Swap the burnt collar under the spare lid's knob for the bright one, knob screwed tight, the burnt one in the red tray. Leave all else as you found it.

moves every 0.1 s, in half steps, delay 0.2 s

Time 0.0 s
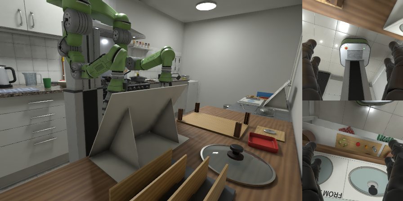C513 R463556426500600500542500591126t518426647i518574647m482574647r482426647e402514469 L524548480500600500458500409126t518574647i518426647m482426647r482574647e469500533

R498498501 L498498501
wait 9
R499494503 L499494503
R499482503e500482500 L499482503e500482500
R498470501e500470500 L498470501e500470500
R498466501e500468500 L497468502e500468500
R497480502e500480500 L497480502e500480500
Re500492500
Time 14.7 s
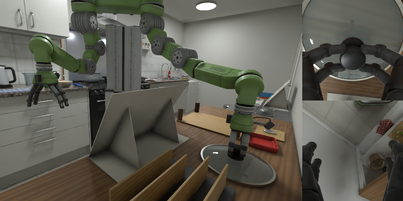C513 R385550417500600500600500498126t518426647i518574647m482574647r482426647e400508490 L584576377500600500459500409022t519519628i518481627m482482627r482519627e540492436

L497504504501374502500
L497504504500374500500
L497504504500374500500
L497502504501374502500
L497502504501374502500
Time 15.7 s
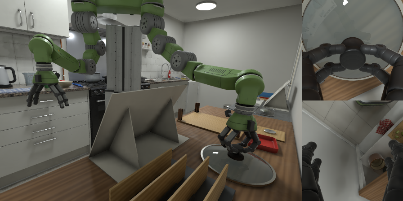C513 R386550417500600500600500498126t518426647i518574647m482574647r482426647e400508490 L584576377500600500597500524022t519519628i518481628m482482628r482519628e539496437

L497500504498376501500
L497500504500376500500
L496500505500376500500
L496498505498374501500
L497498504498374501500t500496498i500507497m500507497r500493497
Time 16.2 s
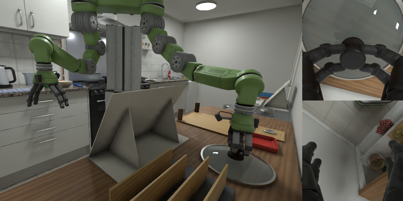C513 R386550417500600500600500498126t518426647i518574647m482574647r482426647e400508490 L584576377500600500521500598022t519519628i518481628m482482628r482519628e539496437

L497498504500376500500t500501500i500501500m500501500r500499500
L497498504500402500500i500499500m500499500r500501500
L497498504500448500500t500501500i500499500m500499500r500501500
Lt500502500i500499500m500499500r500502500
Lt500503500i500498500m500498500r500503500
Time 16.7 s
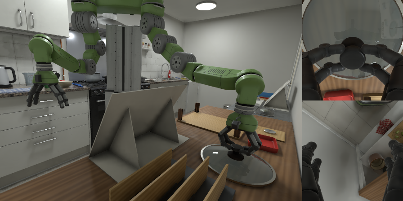C513 R386550417500600500600500498126t518426647i518574647m482574647r482426647e400508490 L584576377500600500426500567025t519521628i518480628m482480628r482520628e538497438

Lt500506501i500494501m500495501r500506501
Lt500505502i500493502m500493502r500506502
Li500493502m500494502r500504502
Li500498501m500498501
L498496501500526500500
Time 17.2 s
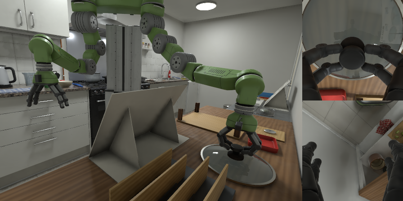C513 R386550417500600500600500498126t518426647i518574647m482574647r482426647e400508490 L583576377500600500421500562036t519526629i518474629m482475629r482525629e538497438

L498494501500574500500
L496492502500610500500
L497494504500622500500
L497496504500624500500
L499498503500624500500
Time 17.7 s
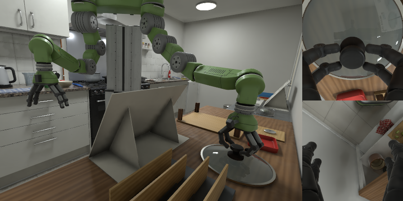C513 R386550417500600500600500498126t518426647i518574647m482574647r482426647e400508490 L583575377500600500455500589040t519528630i518472630m482473630r482527630e538497438

L496498502500624500500
L498496501500624500500
L497498504500624500500
L497498504500624500500
L497498504500624500500
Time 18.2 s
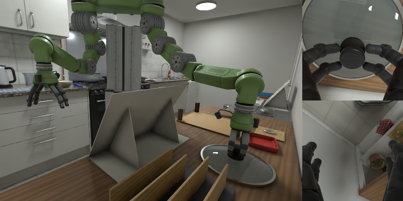C513 R386550417500600500600500498126t518426647i518574647m482574647r482426647e400508490 L583575377500600500560500580040t519528630i518472630m482473630r482527630e538496438

L498496501500624500500
L499498503500624500500
L498496501499624498500
L497498504499624498500
L498496501500624500500
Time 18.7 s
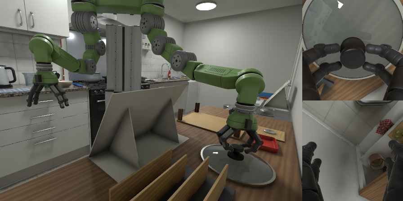C513 R386550417500600500600500498126t518426647i518574647m482574647r482426647e400508490 L584575377500600500598500482040t519528630i518472630m482473630r482527630e539495437

L497498504500624500500
L497496504500624500500
L497498504500624500500
L498496501499624498500
L498498501499624498500
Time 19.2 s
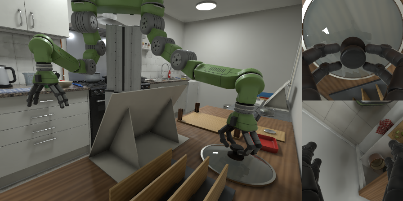C513 R386550417500600500600500498126t518426647i518574647m482574647r482426647e400508490 L583575377500600500527500404040t519528630i518472630m482473630r482527630e539494437

L497498504500624500500
L499496503500624500500
L499496503500624500500
L496498502500624500500t500494500i500505500m500504500r500495500
L496498502500624500500i500510500
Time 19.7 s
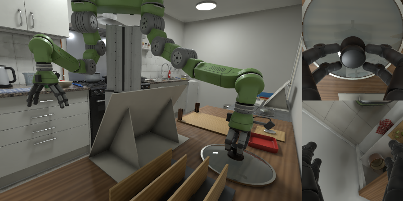C513 R386550417500600500600500498126t518426647i518574647m482574647r482426647e400508490 L583575377500600500426500433040t519528630i518472630m482473630r482527630e539492437

L497498504500596500500t500495500i500504500m500504500r500495500
L499496503500550500500i500505500m500504500r500495500
Li500499500m500504500r500496500
Lt500504500m500504500r500500501
Lt500498498i500507497m500506498r500493497
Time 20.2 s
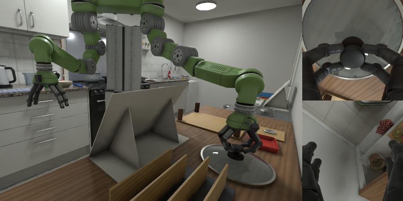C513 R386550417500600500600500498126t518426647i518574647m482574647r482426647e400508490 L583575377500600500401500514028t519521630i518478630m482478630r482521630e539490436

Lt500493496i500514493m500512494r500487493
Lt500490496i500517492m500515492r500483491
L496500502t500493497i500513494m500511494r500487494
Lm500510495
Li500513494m500511495r500487494
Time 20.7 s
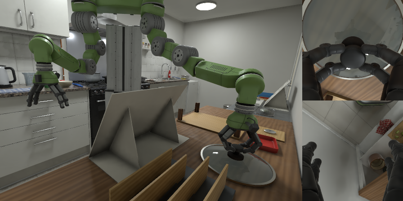C513 R386550417500600500600500498126t518426647i518574647m482574647r482426647e400508490 L584575377500600500401500515024t519520629i518481629m482482629r482518629e540489436

Lm500510495r500488494
Lt499493497i500515493m500512494r500486493
L496500502500492500500t499492496i500517492m500514493r500484492
L496502502500452500500t500491495i500517491m500515492
L496504502500406500500i500516492m500514492
L496504502500382500500t500492496m500513493r500485493
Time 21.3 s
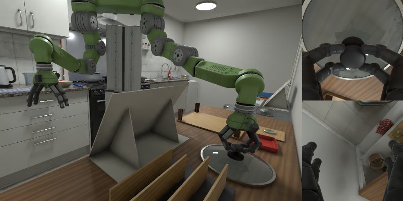C513 R386550417500600500600500498126t518426647i518574647m482574647r482426647e400508490 L584576377500600500401500513023t518520629i518481629m482482629r482518629e540489436

L496504502500374500500
L496504502500374500500
L499504503500374500500i500515493r500486493
L499504503500374500500
L499504503500374500500t500493496m500512494
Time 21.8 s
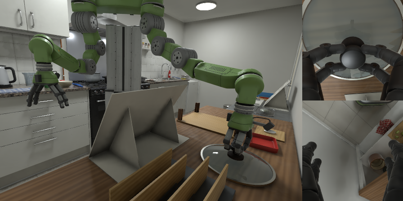C513 R385550417500600500600500498126t518426647i518574647m482574647r482426647e400508490 L583576377500600499433500426023t518520629i518481629m482482629r482518629e539492437

L499504503500374500500r500487494
L499504503501374502500
L499504503501374502500
L499504503500376500500
L500504504500376500500
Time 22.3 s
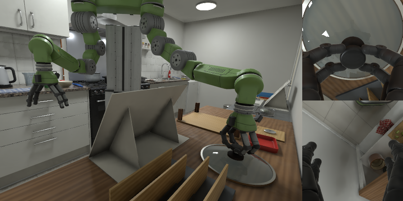C513 R385550417500600500600500498126t518426647i518574647m482574647r482426647e400508490 L583576377500600499537499407023t518520629i518481629m482482629r482518629e539494437

L498504505500374500500
L498504505501374502500
L498504505501374502500
L498504505500374500500t500491496m500513494r500486493
L498504505500374500500
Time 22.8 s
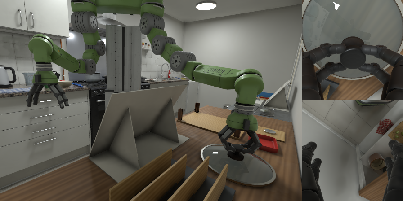C513 R385550417500600500600500498126t518426647i518574647m482574647r482426647e400508490 L583576376500600500600500492023t518520629i518481629m482483629r482518629e538496437

L498504505500374500500
L497504506500374500500
L497504506500374500500
L497504506498374501500
L497504506498374501500
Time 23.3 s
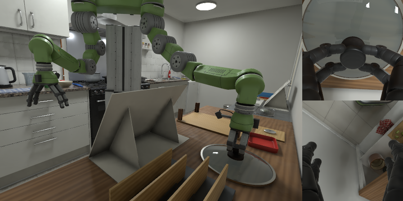C513 R386550417500600500600500498126t518426647i518574647m482574647r482426647e400508490 L584575376501600500551500586023t518520629i518481629m482482629r482518629e538496437

L496504505500376500500t500493497i500512495m500510496r500489496
L496504505501374502500t500498499i500505499m500504499r500496499
L496504505500382500500t500501500i500500501m500500501r500500501
L496506505500424500500t500501500i500499500m500499500r500501500
L496506505500468500500t500502500i500499500m500499500r500501500
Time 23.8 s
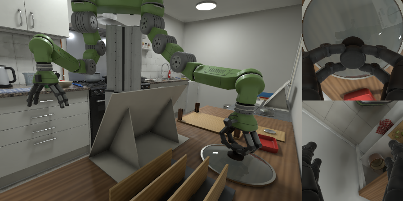C513 R386550417500600500600500498126t518426647i518574647m482574647r482426647e400508490 L584575377500600500446500584024t518521629i518481629m482482629r482518629e539497438

Lt500502500i500498500m500498500r500502500
Lt500506500i500495500m500494500r500507500
Lt500506501i500493501m500492501r500508501
Lt500503501i500493501m500492501r500507501
L499496503500508500500t500500501i500497501m500496501r500503501
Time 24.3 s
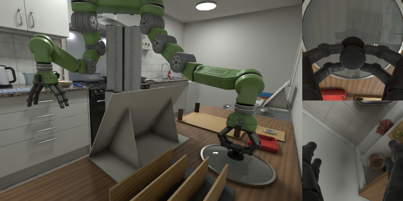C513 R386550417500600500600500498126t518426647i518574647m482574647r482426647e400508490 L583576377500600500421500561032t518524629i518477629m482478629r482522629e538497438

L499492503500550500500i500500501m500499501
L499490503499594498500m500501501
L497494504499618498500m500501500
L496496502500624500500
L496498502500624500500
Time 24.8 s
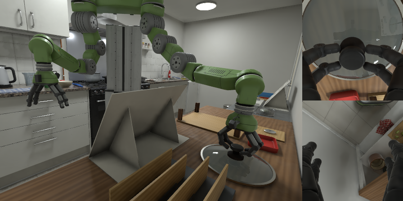C513 R386550417500600500600500498126t518426647i518574647m482574647r482426647e400508490 L583576377500600500445500584039t518527630i518472631m482472631r482528630e538497438

L500496500500624500500
L497498504502624499500
L499496503500624500500
L496498502500624500500
L497498504500624500500
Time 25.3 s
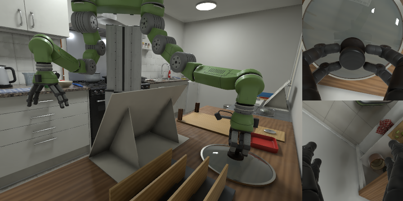C513 R386550417500600500600500498126t518426647i518574647m482574647r482426647e400508490 L583576377500600500560500580039t518527630i518473631m482473630r482528630e538497438

L497498504499624498500
L499498503499624498500
L498498501502624499500
L498496501502624499500
L496496502500624500500
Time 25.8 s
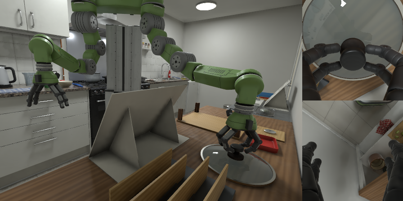C513 R386550417500600500600500498126t518426647i518574647m482574647r482426647e400508490 L583576377500600499600500493039t518527630i518473631m482473630r482528630e538496438

L497498504500624500500
L499498503500622500500
L499496503499624498500
L497496504500624500500
L496498502500624500500
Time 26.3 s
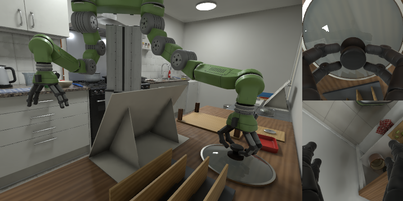C513 R386550417500600500600500498126t518426647i518574647m482574647r482426647e400508490 L583576377500600500538500407039t518527630i518473631m482473630r482528630e539494437

L498498501500624500500
L496498502500624500500
L497498504500622500500
L499496503500624500500t500498500i500503500m500503500r500498500
L499496503500624500500t500496500i500505500m500505500r500492500
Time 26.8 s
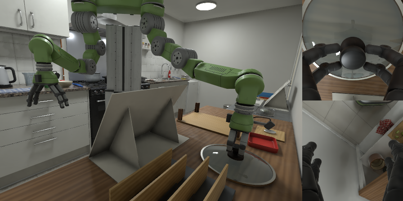C513 R386550417500600500600500498126t518426647i518574647m482574647r482426647e400508490 L583576377500600500434500425039t518527630i518473631m482473630r482528630e539492437

L499496503500616500500i500505500r500490500
L497498504500574500500t500497500i500505500m500505500r500495500
L496498502498530501500i500505500m500505500r500499500
Lt500498500i500500499r500501500
L497498504t500498498i500507496m500506497r500492496
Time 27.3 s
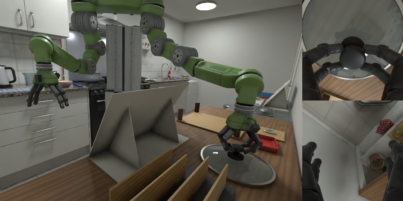C513 R386550417500600500600500498126t518426647i518574647m482574647r482426647e400508490 L583576377500600500401500513030t518523630i518477631m482478630r482521631e539490436

L497498504500490500500t500493496i500515492m500513493r500483492
L497500504500448500500t500489494i500521489m500519489r500479488
L496502502500404500500i500519490r500481490
L496502502500380500500i500518491m500516492r500482491
L496500502500376500500t501491496
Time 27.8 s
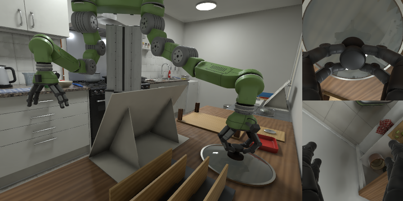C513 R386550417500600500600500498126t518426647i518574647m482574647r482426647e400508490 L584576377500600500400500501024t518521629i518481629m482482629r482518629e539490437

L496500502500374500500
L499502503500374500500
L499502503500374500500
L499500503500374500500
L499502503500374500500
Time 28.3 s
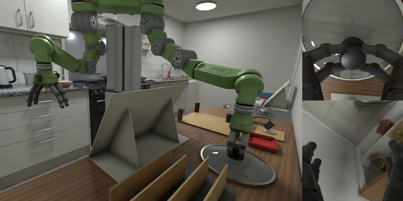C513 R386550417500600500600500498126t518426647i518574647m482574647r482426647e400508490 L583576377500600500453499412023t519520628i518481629m482482629r482518629e539493437

L499502503500376500500
L499502503500374500500i500517492
L499502503501374502500
L499502503501374502500
L500502504500374500500
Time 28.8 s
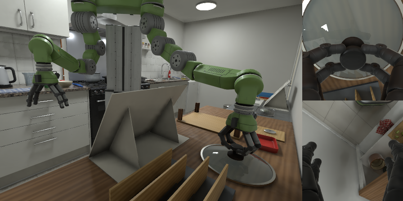C513 R385550417500600500600500498126t518426647i518574647m482574647r482426647e400508490 L583576377500600499559499419023t519520628i518481629m482483629r482518629e538495438

L498502505500374500500
L498502505500374500500
L498502505501374502500
L498502505500374500500t499493497i500516493m500514493
L498502505500374500500
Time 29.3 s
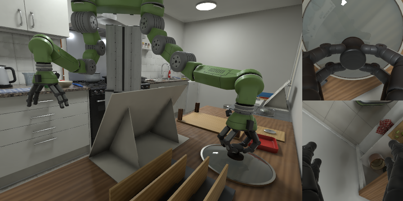C513 R385550417500600500600500498126t518426647i518574647m482574647r482426647e400508490 L583576376500600500598500519023t519520628i518481629m482483629r482518629e538496438

L498502505500374500500t500494498i500512495m500511495r500487494
L498502505498374501500t500498499i500505498m500504498r500495498
L496502505498376501500t501500500i500501500m500501500r500500501
L496504505500374500500t500501500i500499500m500499500r500501500
L496504505500390500500t500502500i500499500r500501500
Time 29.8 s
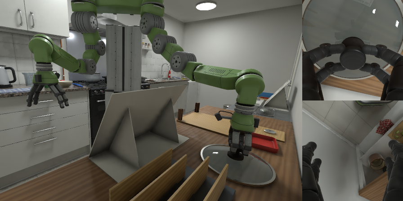C513 R386550417500600500600500498126t518426647i518574647m482574647r482426647e400508490 L584576377500600500526500597024t518520629i518480629m482482629r482518629e539496438

L496500505500474500500t500502500i500498500m500498500r500502500
L497498504500566500500t500506501i500495500m500494500r500506500
L496498502500616500500t500506501i500494501m500492501r500508501
L496498502500626500500t500503501i500495501m500492501r500506501
L497496504500626500500i500498501m500497501r500502501
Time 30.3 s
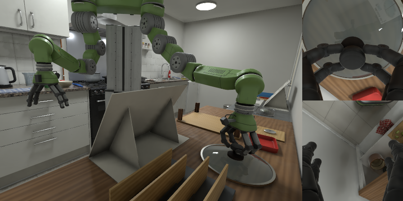C513 R386550417500600500600500498126t518426647i518574647m482574647r482426647e400508490 L584576377500600500481500598032t519524629i518477629m482478629r482522629e538497438

L497496504500626500500
L499496503500626500500
L499496503499626498500m500501500
L499496503499626498500
L498498501499626498500
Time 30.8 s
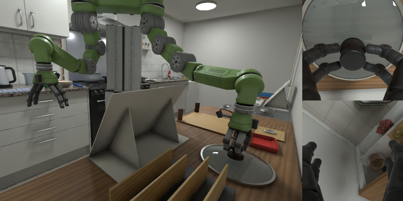C513 R386550417500600500600500498126t518426647i518574647m482574647r482426647e400508490 L583576377500600500580500560039t519527630i518473631m482472630r482527630e539496438

L498498501502626499500
L497498504502626499500
L496496502500626500500
L497498504500624500500
L498496501499624498500
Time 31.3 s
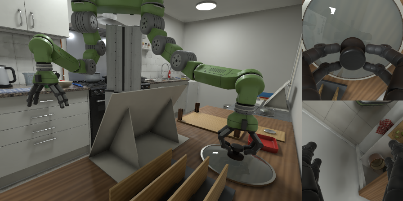C513 R386550417500600500600500498126t518426647i518574647m482574647r482426647e400508490 L584576377500600500588500453039t519527630i518473631m482473630r482527630e539495437

L497498504500626500500
L497496504500626500500
L499496503500626500500
L498498501500626500500
L498498501500626500500
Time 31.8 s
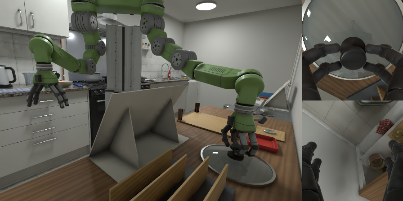C513 R386550417500600500600500498126t518426647i518574647m482574647r482426647e400508490 L583576377500600500497500400039t519527630i518473631m482473630r482527630e539494437

L497498504500626500500
L497498504500626500500t500497500i500503500m500503500r500497500
L499496503500624500500t500495500i500505500m500505500r500495500
L498496501500616500500i500505500r500495500
L497498504498576501500i500505500m500505500r500495500
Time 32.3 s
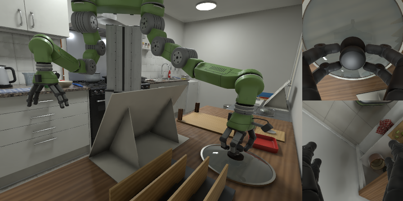C513 R386550417500600500600500498126t518426647i518574647m482574647r482426647e400508490 L583576377500600500408500460038t519527630i518473631m482473630r482526630e539491437

L496496502498530501500t500498500i500505500m500505500r500495500
Li500499500r500499500
L496498502500500500500t500500499i500504498m500503498r500496498
L497498504500492500500t500495497i500512494m500510495r500489494
L497500504500450500500t500493496i500516492m500514492r500485492
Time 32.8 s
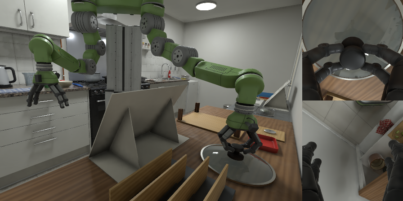C513 R386550417500600500600500498126t518426647i518574647m482574647r482426647e400508490 L583576377500600500401500515029t519522630i518477631m482479631r482521631e539490437

L496502502500404500500m500513494
L496502502500380500500t500493497
L498500501500374500500t500492497i500515493m500514494r500484493
L498500501500374500500t500491496i500517492m500516492r500483492
L498500501500374500500t500490496i500518491r500482491
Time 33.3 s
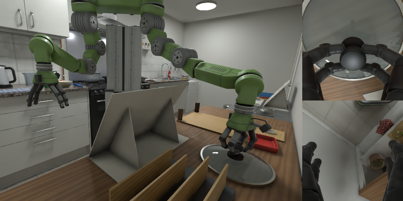C513 R386550417500600500600500498126t518426647i518574647m482574647r482426647e400508490 L583576377500600500413499451025t519521629i518480629m482482629r482519629e539492437

L498500501500374500500
L499500503502374499500
L499500503502374499500
L499500503500374500500
L499500503500374500500
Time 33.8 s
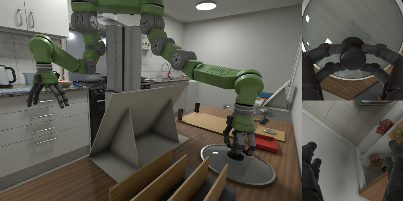C513 R385550417500600500600500498126t518426647i518574647m482574647r482426647e400508490 L583576377500600500507500400024t519520629i518481629m482482629r482519629e539494437

L500502504500374500500
L500502504500376500500
L500502504500374500500
L500502504500374500500
L498502505498374501500
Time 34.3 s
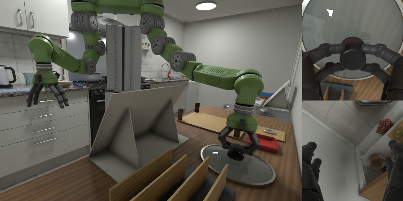C513 R385550417500600500600500498126t518426647i518574647m482574647r482426647e400508490 L583576376501600500593499463024t519520629i518481629m482482629r482519629e538496438

L498502505498374501500
L498502505499374503500
L498502505501374502500
L498502505500374500500t500493497i500514494m500513494r500486494
L497502506500374500500t500498499i500505498m500505498r500495498
